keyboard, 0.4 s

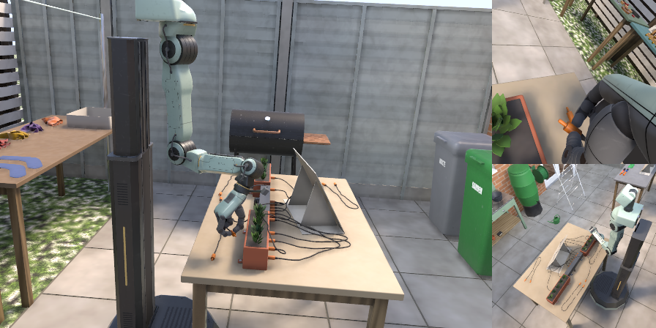R -19 710 1391, 12 99 6, -84 13 -52, 1, tips 21 41 129, 24 68 131, 8 54 76, -13 51 67. Base. Camera 803, 1 30 96, 100 -5 0

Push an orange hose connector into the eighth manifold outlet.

> d32 r74 w45 q31 l2 x1
